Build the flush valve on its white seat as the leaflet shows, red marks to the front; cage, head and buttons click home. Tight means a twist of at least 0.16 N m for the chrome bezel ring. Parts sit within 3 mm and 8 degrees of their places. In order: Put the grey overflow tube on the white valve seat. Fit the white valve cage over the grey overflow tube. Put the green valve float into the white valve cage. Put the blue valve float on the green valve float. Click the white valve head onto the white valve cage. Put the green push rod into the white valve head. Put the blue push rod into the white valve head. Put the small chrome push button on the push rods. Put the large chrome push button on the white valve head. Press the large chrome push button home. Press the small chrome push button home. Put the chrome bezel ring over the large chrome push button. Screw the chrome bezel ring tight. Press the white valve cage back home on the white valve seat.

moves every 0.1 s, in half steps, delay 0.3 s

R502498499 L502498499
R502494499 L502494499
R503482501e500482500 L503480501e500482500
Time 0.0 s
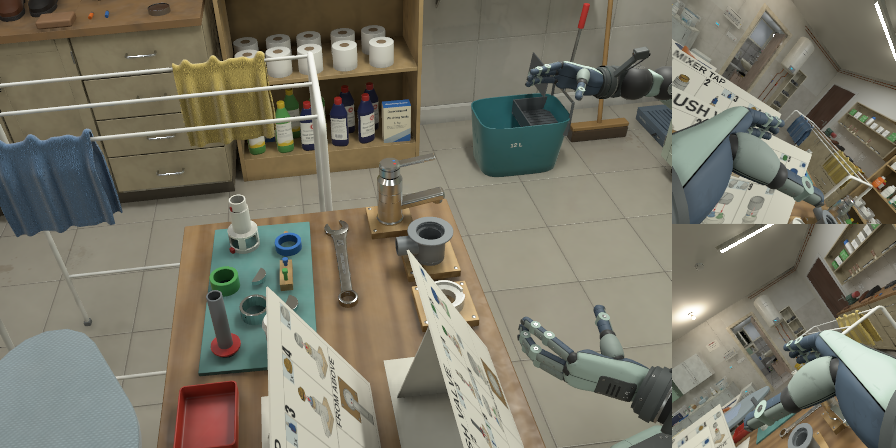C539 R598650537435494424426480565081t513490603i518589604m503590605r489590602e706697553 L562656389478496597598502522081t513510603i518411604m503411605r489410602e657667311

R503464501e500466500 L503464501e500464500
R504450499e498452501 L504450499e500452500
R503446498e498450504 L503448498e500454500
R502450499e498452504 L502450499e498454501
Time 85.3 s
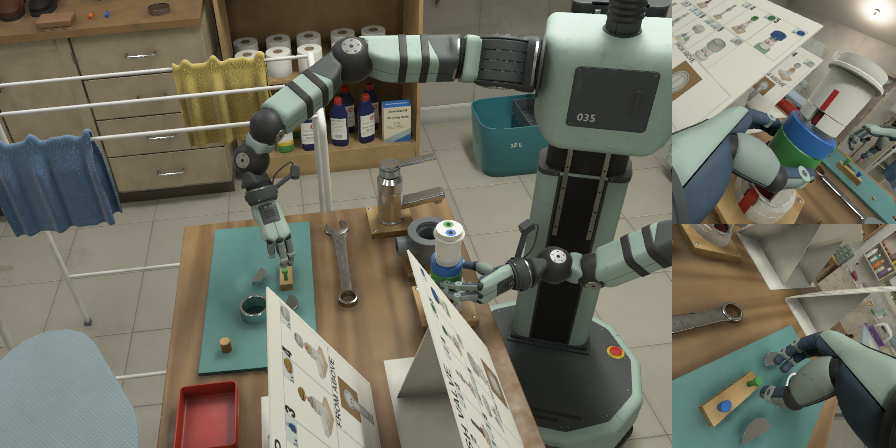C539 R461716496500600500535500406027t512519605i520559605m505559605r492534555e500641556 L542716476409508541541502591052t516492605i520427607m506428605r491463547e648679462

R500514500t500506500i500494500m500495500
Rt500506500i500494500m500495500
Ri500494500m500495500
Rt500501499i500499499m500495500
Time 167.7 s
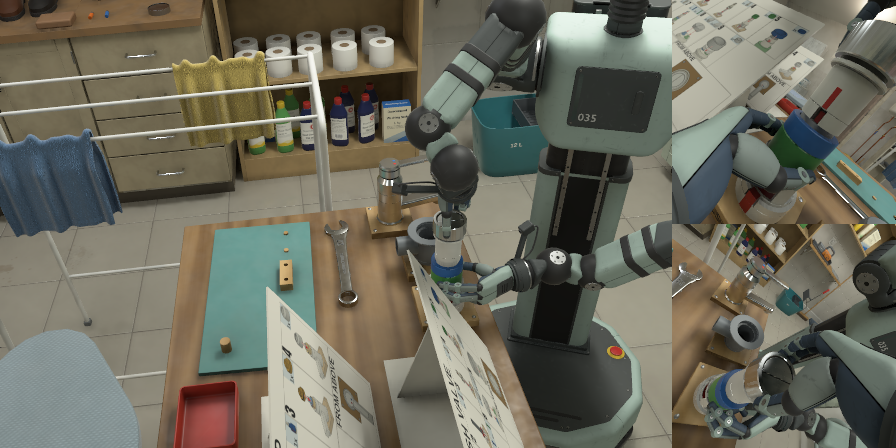C539 R540683476500600500530500596053t513506605i520571605m506571605r492534551e564600496 L541716475409508541541501591051t515492605i520428607m507429605r491463547e648679462

R497502499500604500500t501511500r500501498
R497502499500604500500
R497502499500604500500
R497502499500604500500
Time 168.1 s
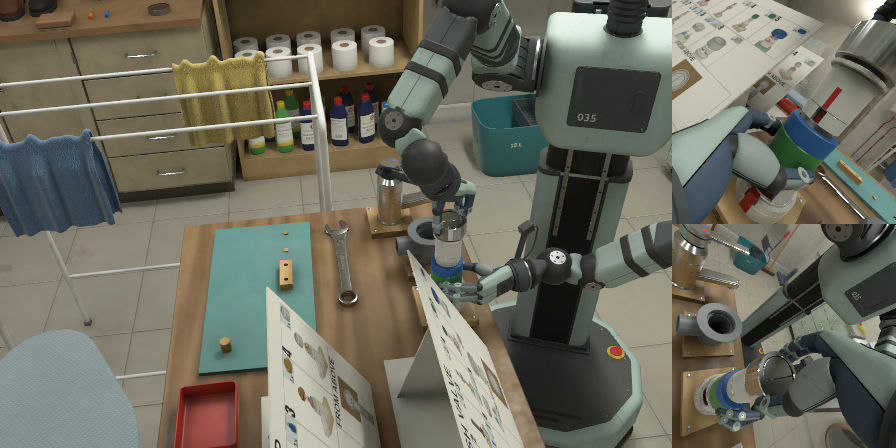C539 R540683476500600500576500565052t511506604i520571606m506571605r492534549e548597504 L541716475409508541541501591051t515492605i520428607m507429605r491463547e648679462

R497502499500604500500m499493499r500501499
R497502499498604501500
R498502501498604501500
R498502501500604500500
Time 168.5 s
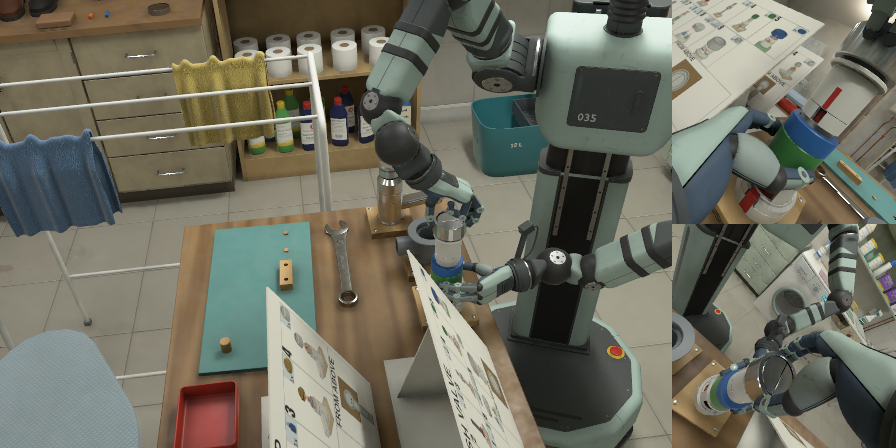C539 R541683476500600501600500496053t512506605i520571606m506571605r492535547e539592516 L541716475409508541541501591051t515492605i520428607m507429605r491463547e648679462

R497502499500604500500
R497502499501604502500
R497500502501604502500
R497502502500604500500
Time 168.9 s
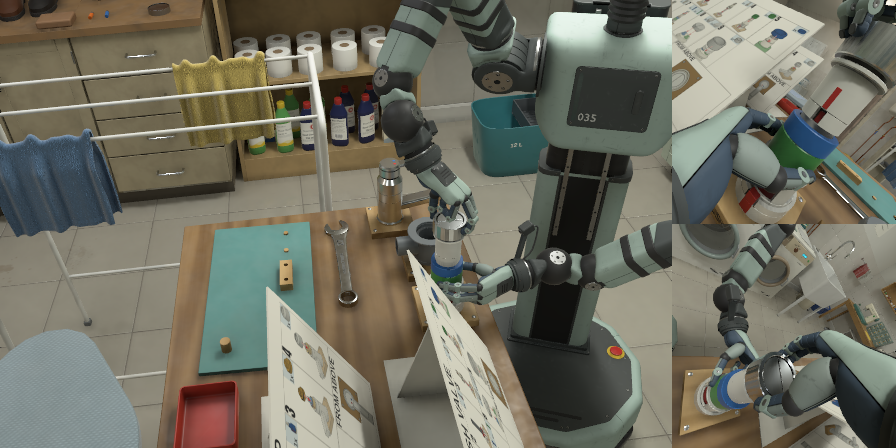C539 R541683476500600500570500429053t512506605i520571606m505571605r492536547e542584527 L541716475409508541541501591051t515492605i520428607m507429605r491463547e648679462

R497502502498596501500t502508500i500495500m500495500r500501500
R497500502498562501500t500502500i500498500m500498500r500501500
R498500501500526500500t500499500i500499500m500499500r500499500
R497502502502504499500i499500500m500500499r500499500
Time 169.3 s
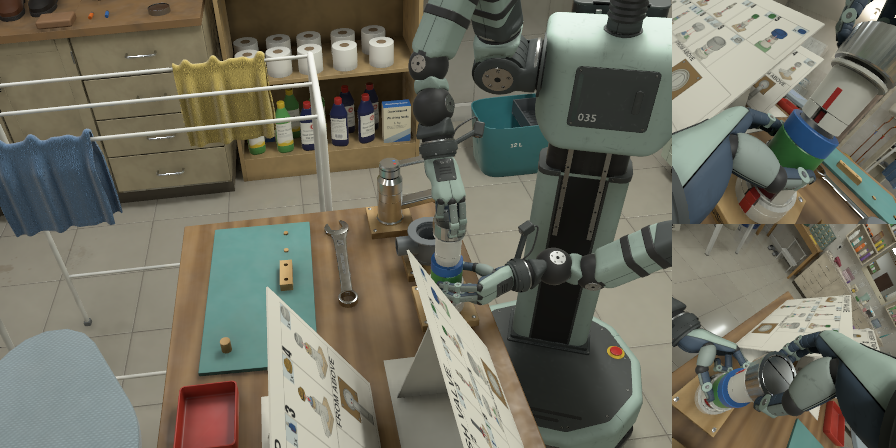C539 R540683476501600500503500400053t512506605i520571606m505572605r492536547e555577531 L541716475409508541541501591051t515492605i520428607m507429605r491463547e648679462

Rt500499500
Rt500499500i500501500m500501500
Rt500497500i500502500m500502500
Rt500498500i500502500
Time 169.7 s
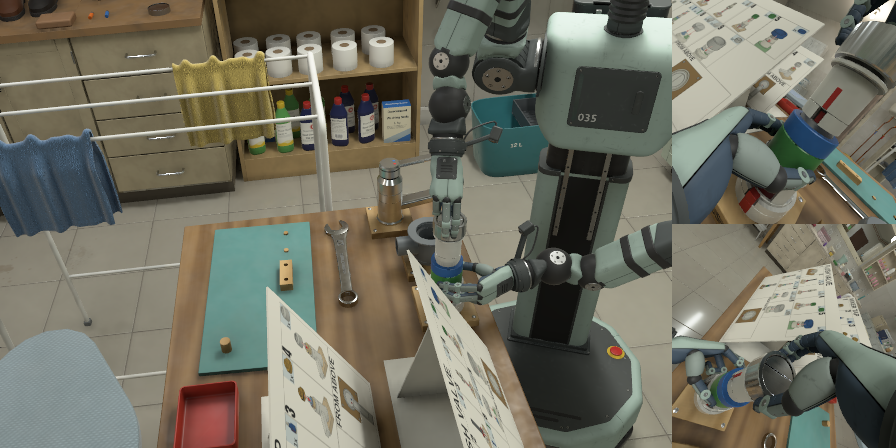C539 R540683476500600500484500401056t512505605i520573606m505573605r492535547e565576529 L541716475409508541541501591051t515492605i520428607m507429605r491463547e647679462

R497502499500492500500
R499502498500458500500
R499502498502420499500i500501500m500502500r500499503
R496500501501400497500t500499500r500499504
R496500501499396498500r500499505
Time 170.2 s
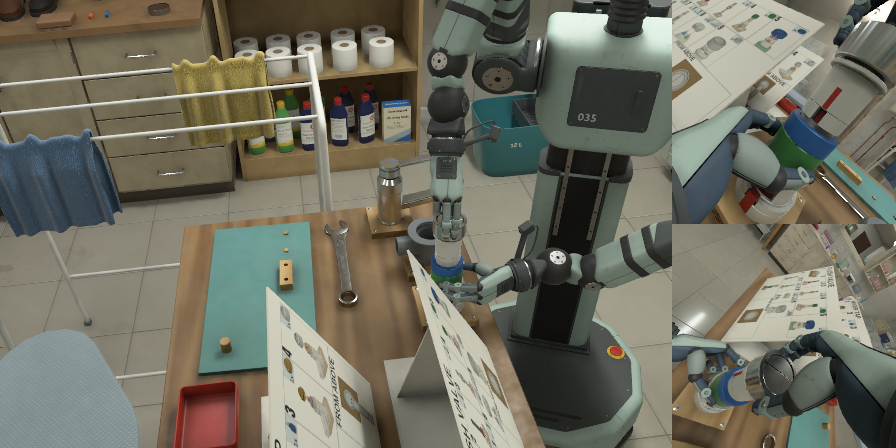C539 R541683476500600500489500401060t512503605i520576606m505576605r492535547e564576529 L542716475409508541541501591051t515492605i520428607m507429605r491463547e647679462

R497502499499394498500i500501500r500499505
R499502498500396500500t501499500r500500505
R498500501500396500500r500500503
R498500501500396500500
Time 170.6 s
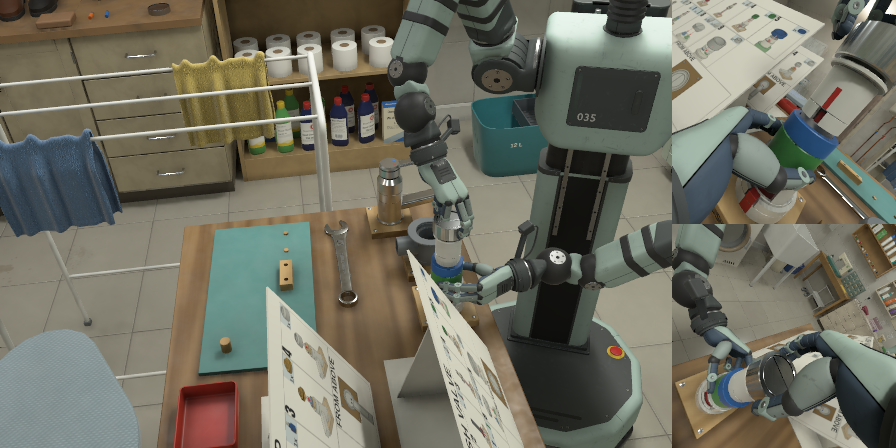C539 R540683476500600500556500417062t512502605i520576606m505577605r492534551e546580532 L541716475409508541541501591051t515492605i520428607m507429605r491463547e648679462

R498502501500396500500
R498502501502396499500
R498500501502396499500
R498500501502396499500
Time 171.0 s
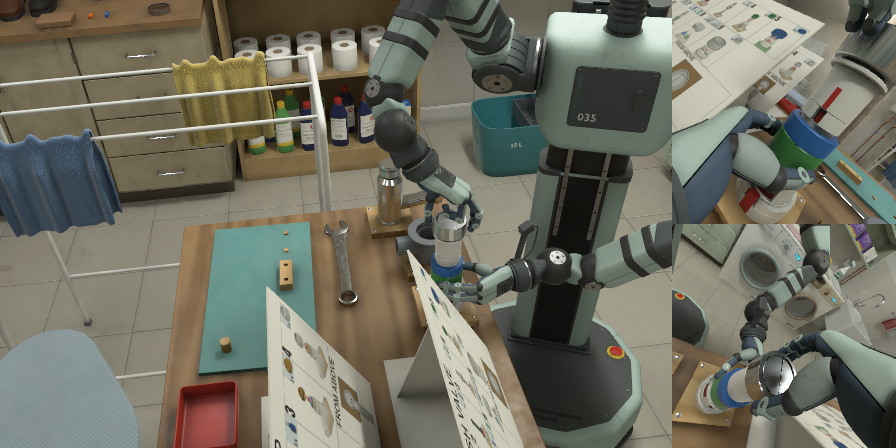C539 R540683476499600500597500477063t513502605i520577606m505577605r492534555e539588523 L541716475409508541541501591051t515492605i520428607m507429605r491463547e648679462

R498500501500398500500
R498502501500398500500
R498502501500396500500
R498502501502402499500
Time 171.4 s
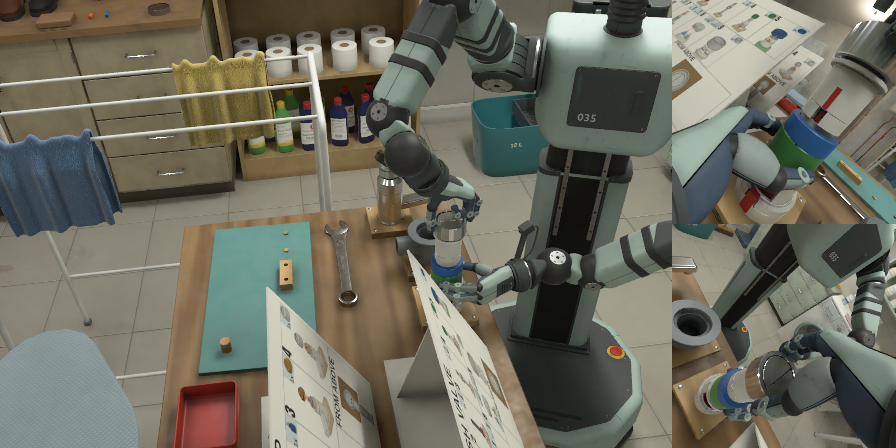C539 R540683476500600500586500550063t513502605i520577606m505577605r492534555e541595510 L541716475409508541541501591051t515492605i520428607m507429605r491463547e648679462

R498500501502438499500
R497500499500476500500
hold
Ri500499500m500498501
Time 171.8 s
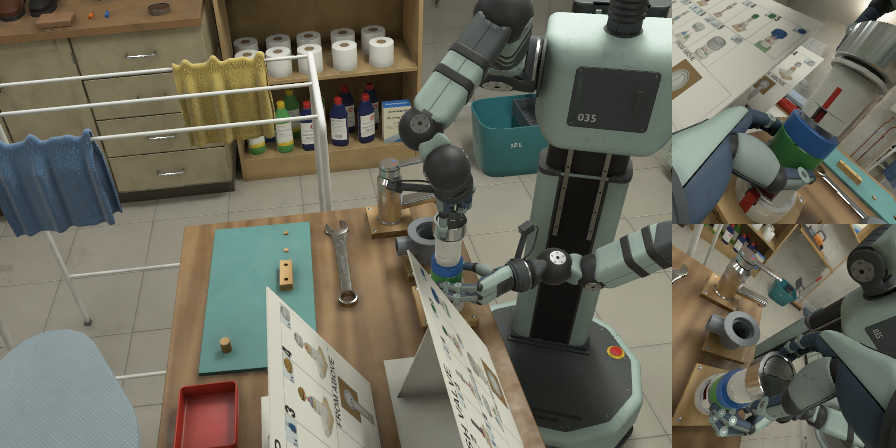C539 R540683476500600500533500594063t513502605i520577606m505577605r492534555e559599498 L541716475409508541541501591051t515492605i520428607m507429605r491463547e648679462

Rt500503500i500496500m500495501
Rm500495500
Rt500503500i500496500m500495500
Rt500503500i500496500m500495500
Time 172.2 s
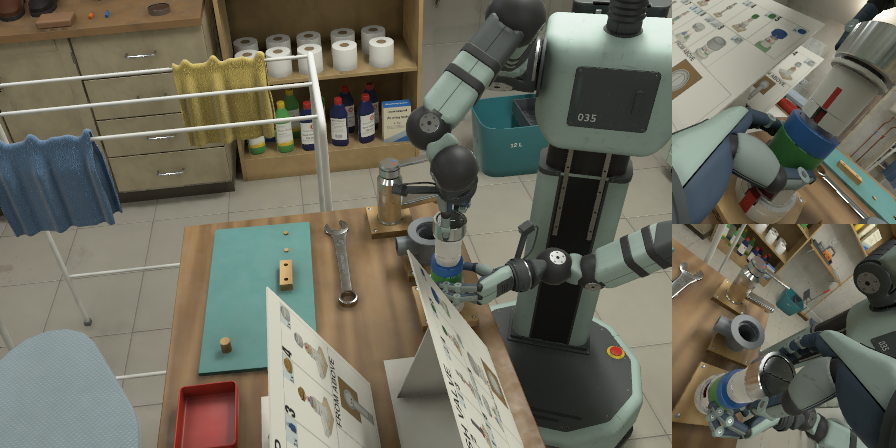C539 R540683476500600500529500596062t513502605i520577606m505576605r492534555e564600496 L541716475409508541541501591051t515492605i520428607m507429605r491463547e648679462

Rt500503500i500496500m500500499
Rt500499500i500501500m500500499
Rt500503500i500499500m500497500
Rt500508500i500496500m500494500r500500498
Rt500511500i500494500m500493500
R497500502500506500500m500494499r500500497
R497502502500542500500t501511500i500494500m500493499
R498502501500580500500r500500498
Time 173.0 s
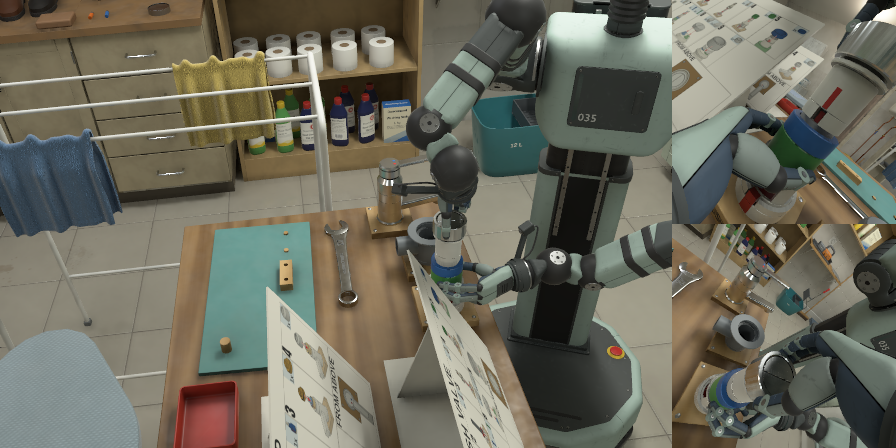C539 R540683476500600500530500596054t513506605i520572606m505572605r492534554e564600496 L541716475409508541541501591051t515492605i520428607m507429605r491463547e648679462

R497502502499600498500t501511499r500500498
R498502501499604498500r500500498
R497502499500606500500
R497502499500604500500t502511500i499495500r500501498
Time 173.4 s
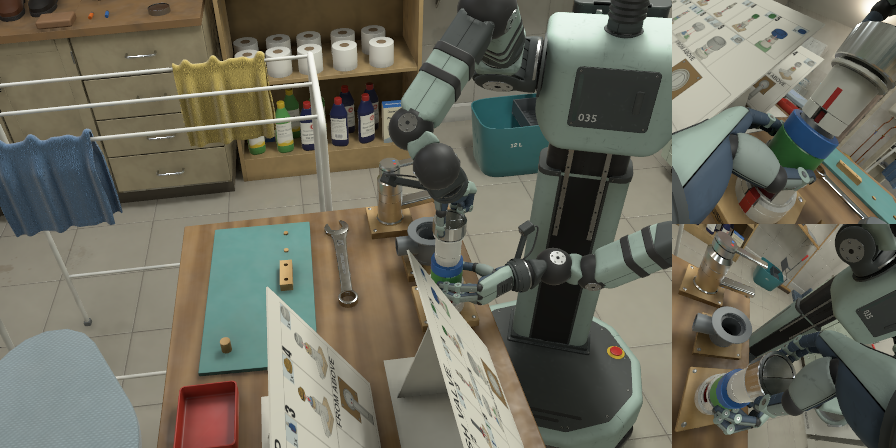C539 R540683476499600500562500578053t512506605i520571606m506571605r492534551e553598501 L541716475409508541541501591051t515492605i520428607m507429605r491463547e647679462

R497502499500604500500
R497500499500604500500
R498500501500604500500t502511500r500501499
R498502501500604500500
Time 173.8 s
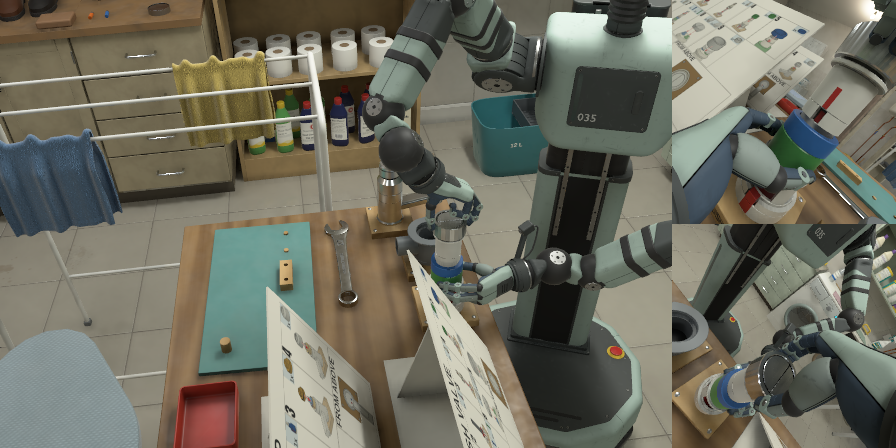C539 R540683476500600500599500515053t512506605i520571606m506571605r492534549e540593513 L541716475409508541541501591051t515492605i520428607m507429605r491463547e648679462

R498502501500604500500
R498500501500604500500
R498500501501604502500
R498500501501604502500
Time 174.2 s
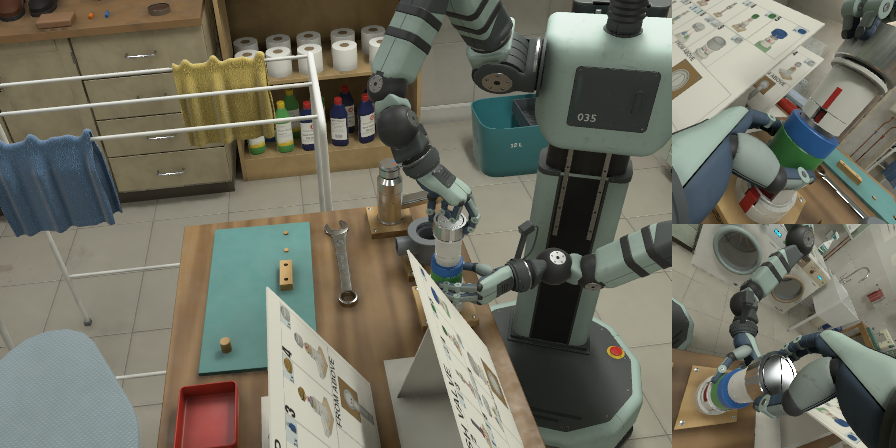C539 R540683476500600500582500443053t513506605i520571606m505571605r492536548e540586525 L541716475409508541541501591051t515492605i520428607m507429605r491463547e648679462

R498500501501604502500
R498500501499596503500t502508500i499496500m500495500r500501499
R498500501498562501500t500503500i500498500m500498500r500500499
Rt499499500i500499500m500500499r500499500
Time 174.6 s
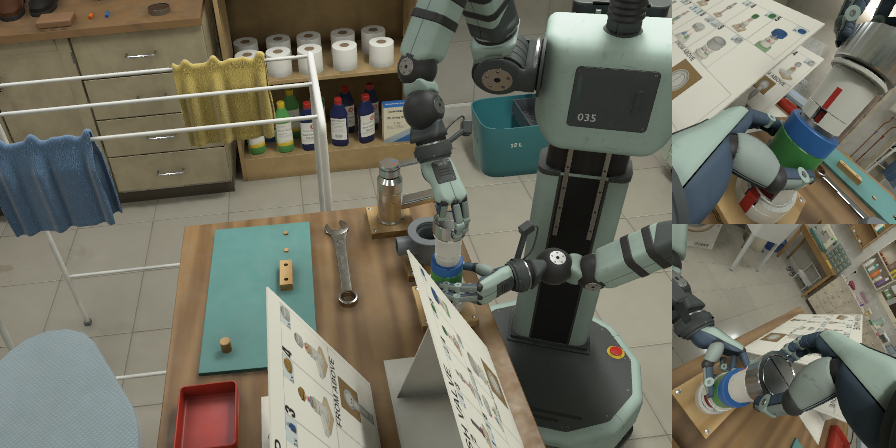C539 R540683476501600500521500402053t513506605i520571606m505572605r492536548e549579532 L541716475409508541541501591051t515492605i520428607m507429605r491463547e648679462

Ri500501500m500500499r500499501
Rt500499500m500501500r500500501
Rt500499500i500501500
Rt500497500i500503500m500503500
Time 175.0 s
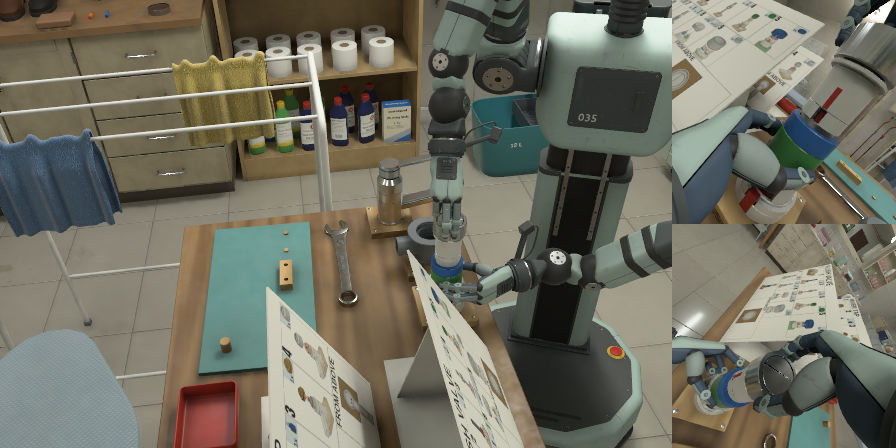C539 R540683476500600499484499401055t512505605i520572606m505573605r492535547e563576529 L541716475409508541541501591051t515492605i520428607m507429605r491463547e647679462

hold
R498502501500494500500
R498502501500458500500i500501500m500502500r500499503
R497502499502420499500i500501500m500501500r500499505
R494502499502400499500
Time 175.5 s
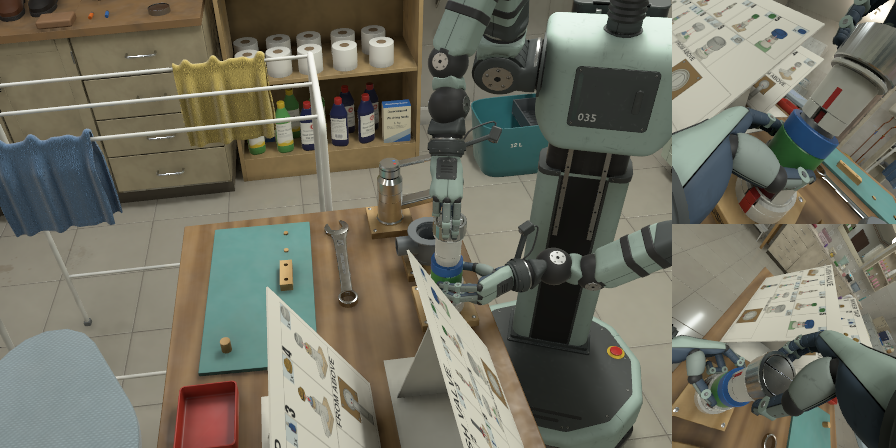C539 R541683476500600500485500401061t512502605i520576606m505576605r492536548e563576529 L541716475409508541541501591051t515492605i520428607m507429605r491463547e648679462

R496502501500396500500r500499504
R498500501499396498500
R498500501499396498500r500500502
R497502499500396500500r500500501
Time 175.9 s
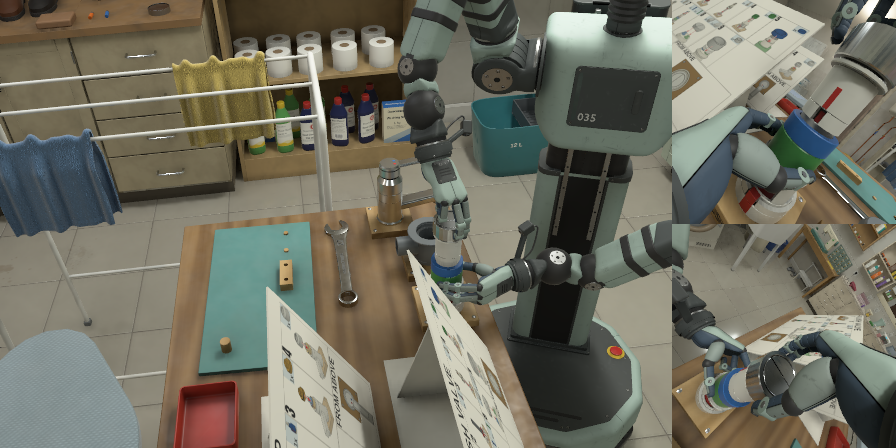C539 R540683476500600501539501408062t512502605i520576606m505577605r492534553e549579532 L541716475409508541541501591051t515492605i520428607m507429605r491463547e648679462

R497502499500396500500
R498500501502396499500
R498500501502396499500
R498502501500396500500
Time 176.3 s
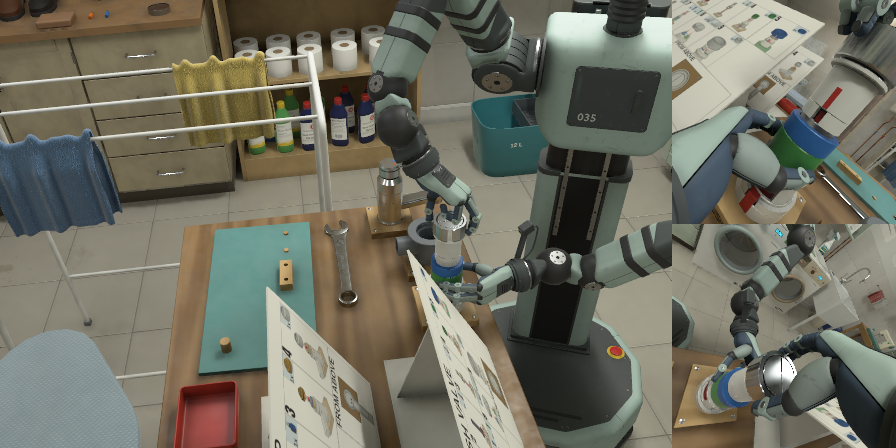C539 R540683476499600500591500459062t512502605i520576606m505577605r492534555e539586526 L541716475409508541541501591051t515492605i520428607m507429605r491463547e648679462

R498502501500396500500
R498500501502396499500
R498500501502396499500
R498502501500398500500
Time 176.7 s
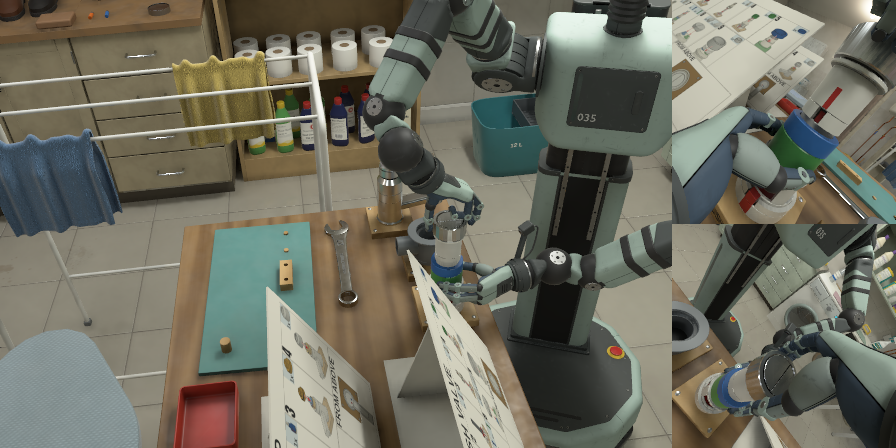C539 R540683476500600499594500533062t512502605i520576606m505577605r492534555e539593514 L541716475409508541541501591051t515492605i520428607m507429605r491463547e648679462

R498502501500404500500
R498500501500438500500
hold
R495500503500496500500 L497516499
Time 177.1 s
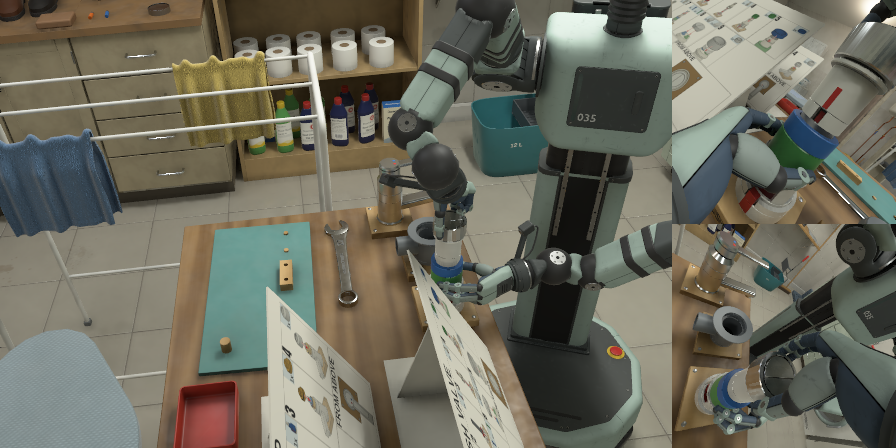C539 R540683476500600500547500588062t512502605i520576606m505577605r492534555e553598501 L541716475409508541541501591051t515492605i520428607m507429605r491463547e648679462

Rm500498500
R497502499t500503500i500497500m500495500
Rm500495500
Rm500495500
